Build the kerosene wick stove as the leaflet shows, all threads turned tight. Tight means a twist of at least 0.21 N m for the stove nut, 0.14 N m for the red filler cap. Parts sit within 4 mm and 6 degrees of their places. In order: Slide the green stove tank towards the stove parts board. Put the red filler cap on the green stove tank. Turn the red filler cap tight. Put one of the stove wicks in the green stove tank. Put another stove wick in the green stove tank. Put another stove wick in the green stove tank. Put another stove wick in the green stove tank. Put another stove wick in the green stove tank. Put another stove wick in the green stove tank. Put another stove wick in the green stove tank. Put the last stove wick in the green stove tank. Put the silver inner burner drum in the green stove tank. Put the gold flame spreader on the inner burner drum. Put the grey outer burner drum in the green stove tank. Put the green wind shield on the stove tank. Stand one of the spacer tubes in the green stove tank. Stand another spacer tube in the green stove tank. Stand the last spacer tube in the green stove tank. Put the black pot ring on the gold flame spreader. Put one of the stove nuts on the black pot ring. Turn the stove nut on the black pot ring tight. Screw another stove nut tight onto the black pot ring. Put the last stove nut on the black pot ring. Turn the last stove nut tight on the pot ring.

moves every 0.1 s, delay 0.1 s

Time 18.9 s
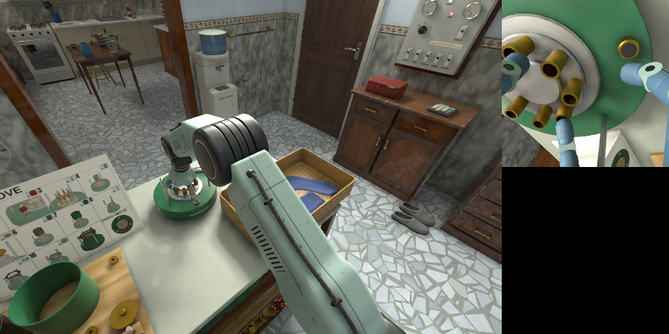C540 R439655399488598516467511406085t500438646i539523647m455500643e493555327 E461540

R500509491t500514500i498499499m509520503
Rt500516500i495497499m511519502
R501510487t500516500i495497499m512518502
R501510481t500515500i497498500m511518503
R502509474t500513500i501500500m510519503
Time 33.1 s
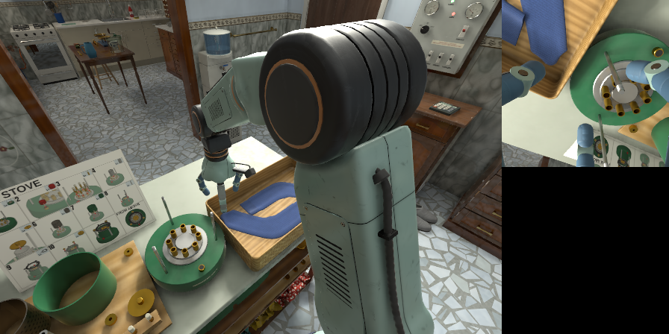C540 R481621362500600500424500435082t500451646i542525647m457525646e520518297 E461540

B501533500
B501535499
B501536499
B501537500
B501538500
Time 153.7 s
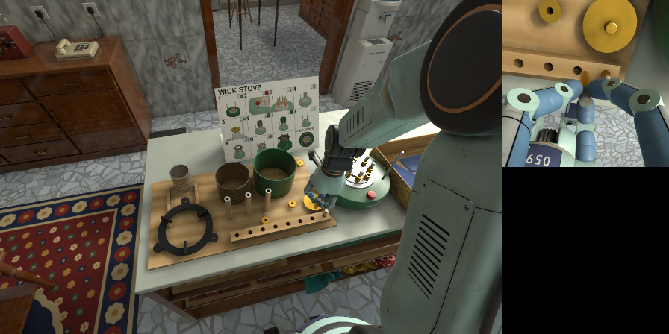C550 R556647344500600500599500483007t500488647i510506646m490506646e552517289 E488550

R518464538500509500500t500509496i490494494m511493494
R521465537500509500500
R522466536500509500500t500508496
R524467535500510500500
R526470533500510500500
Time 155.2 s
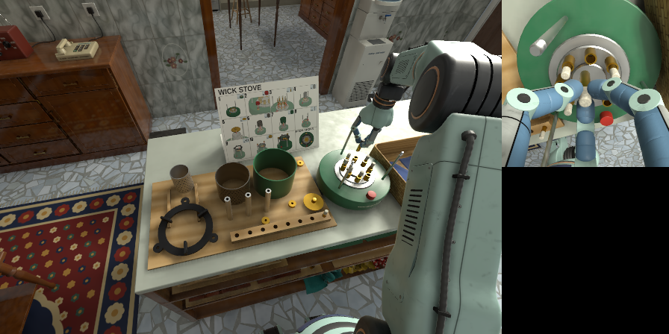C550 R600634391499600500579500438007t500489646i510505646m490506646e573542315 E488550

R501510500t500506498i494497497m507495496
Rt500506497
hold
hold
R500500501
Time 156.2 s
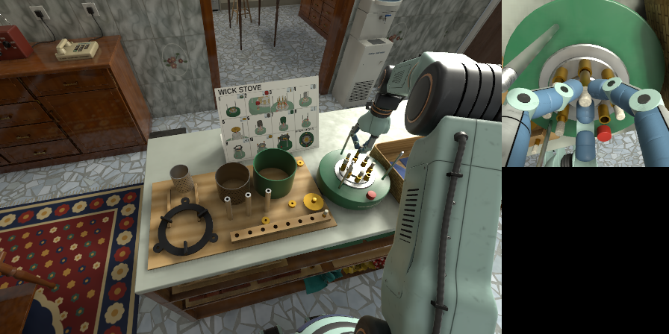C550 R601641392500600500579500438007t500488646i510506646m490506647e574545317 E488550

R500506500
R500506500
R500505500
R500505500
R500505500
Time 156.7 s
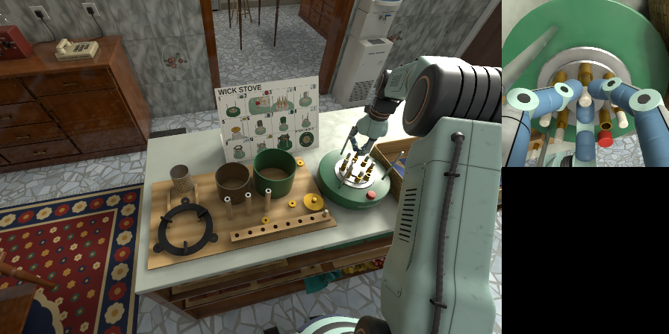C550 R601644392500600500579500438007t500488646i510506646m490506647e574546318 E488550

R500506500
R500506500
R500506500
R500505500
R500504500
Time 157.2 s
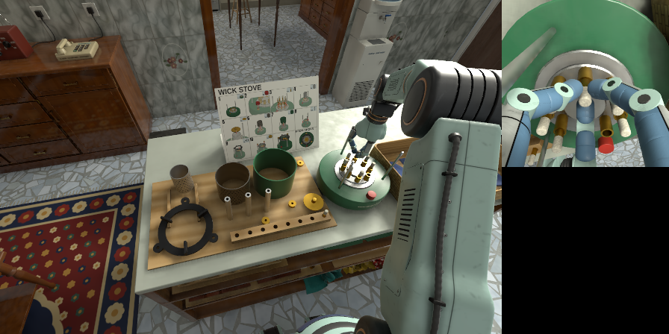C550 R601646392500600500579500438007t500488646i510506646m490506647e574547318 E488550

R500503500
hold
Ri493496496m508495495
Rt500507496i492495495m509494494
Rt500504498i496497497m505497497
Rt500501500i499500500m501500500
Rt500498500i502501500m498501500
Rt500496500i503502500m496502500
Rt500493500i506503500m494503500
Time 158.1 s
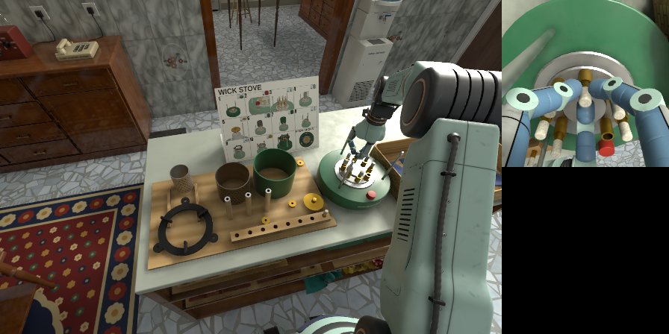C550 R601647392500600500579500438009t500488647i511506646m489507647e574547319 E488550

Ri506503500
Rm497502500
Rt500499500i502501500
R500496500
R500487500
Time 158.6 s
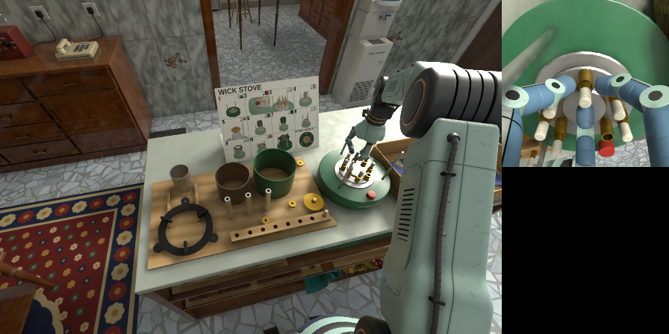C550 R601648392500600500579500438022t500481647i517509646m483510646e574547319 E488550

R500477500
R500466498
R501463492t500498500i502501500m498501500
R503467480
R503475467
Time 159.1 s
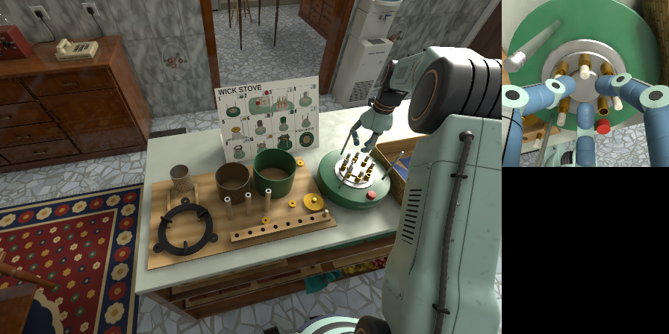C550 R601634391500600501579501438023t500481647i517509646m483510646e573541314 E488550

R501480456
R497485450
R491488449
R484490451
R476492455
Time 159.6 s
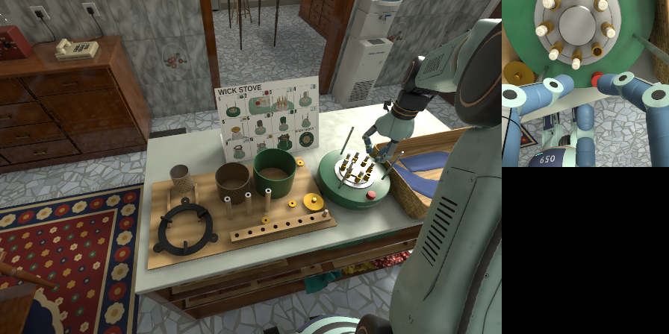C550 R599624365500600501579501438026t500479647i519510646m482511646e566520292 E488550

R472499462
R473511471
R473524478
R471534483
R469539485
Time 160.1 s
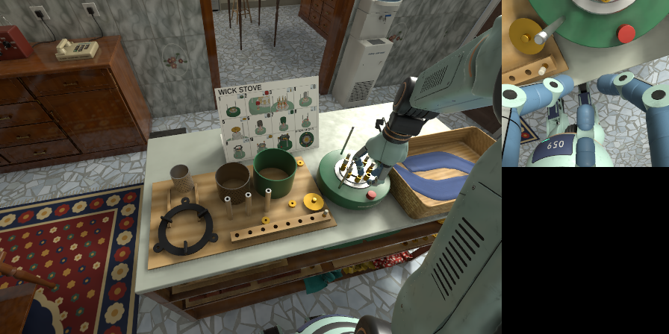C550 R584629348500600501579500438026t500479647i519510646m481511646e560515283 E488550

R468540486
R468539488
R470537491
R476531494
R484521496
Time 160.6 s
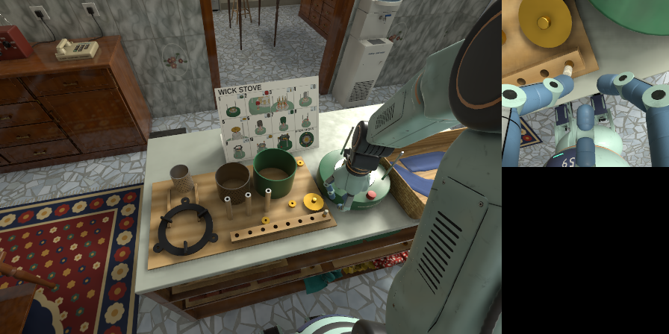C550 R568650341500600500579500438026t500479647i519510646m481511646e556519292 E488550

R491512498
hold
hold
hold
hold
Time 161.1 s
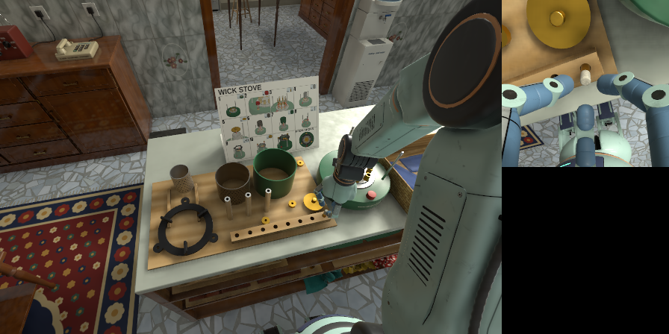C550 R564655340500600500579500438026t500479647i519510646m481511646e556520293 E488550

R500505500
R500510501
R500515501
R500518500t500505500i496498500m504498500
R500515500
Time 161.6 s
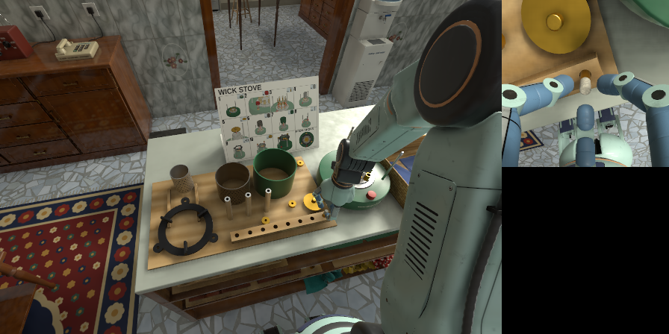C550 R564661341500600500579500438025t500480647i518510646m482511646e556523298 E488550

R500510500t500504500m504498500
Rt500503499i497499499m503498499
Rt500506498i493496497m507496497
R500500500t500505500i497498500m504498500
Ri498499501
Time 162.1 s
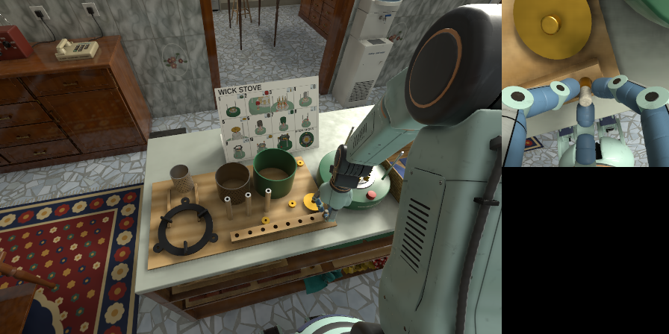C550 R564664341500600500579500438010t500487646i511507645m489507645e557525300 E488550

Rt500498501i502501501m498501501
Rt500501499i497498498m503498498
Rt500504497i493496496m507496496
Rt500509496i489494495m510494495
R500499500i491495496
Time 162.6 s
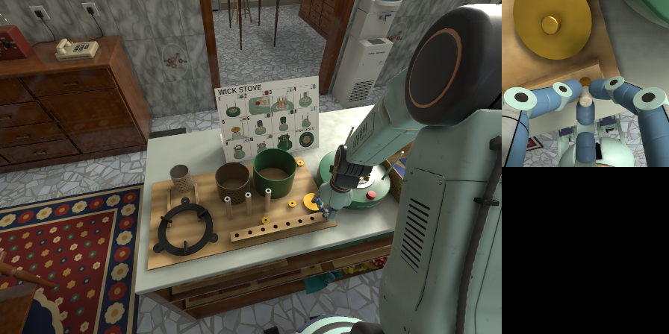C550 R564664341500600500579500438007t500488645i511506645m490506645e557525300 E488550

R500492500
R501482500
R505470499i491495495
R509461499500501500500
R517456499499503500500
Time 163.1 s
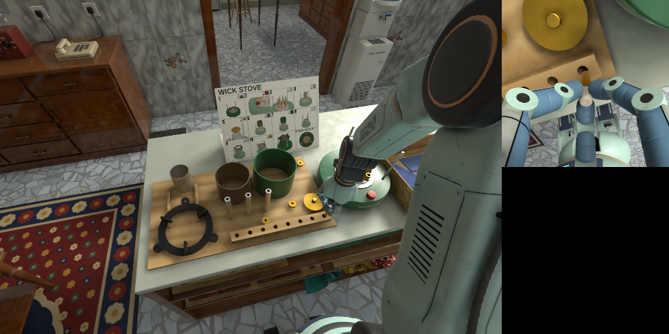C550 R566651340500600501578501438007t500489646i510506645m490506645e556518291 E488550

R524457499499506500500
R534463501500509500500
R541472504500511500500
R544477511499513499500
R542481517499514499500
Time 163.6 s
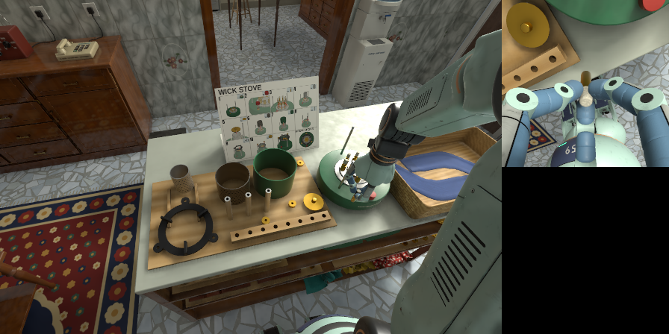C550 R583634342499600501568501427007t500489646i510506645m490506645e559514281 E488550

R538490525500515500500
R534498532500515500500
R529504539500514499500
R523508543500513499500
R516514541501511499500
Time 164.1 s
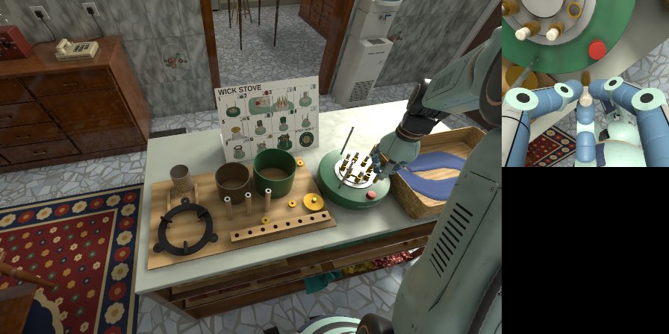C550 R601631358499600500546500411007t500489646i510506645m490506645e568520291 E488550

R509519535501508499500
R504519523
R501515511
R501508503
hold
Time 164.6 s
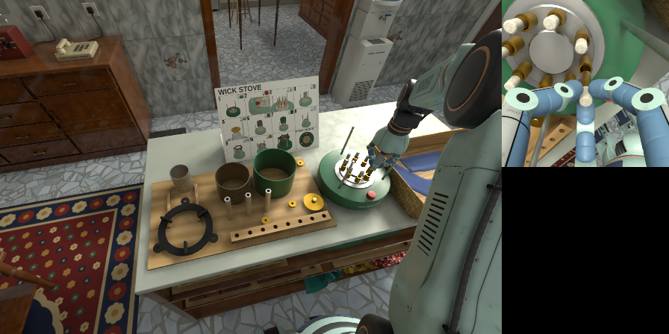C550 R605639371500600500538500407007t500489646i510506645m490506645e573531304 E488550

hold
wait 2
R500501501
R500502502
R500504502
R500505501
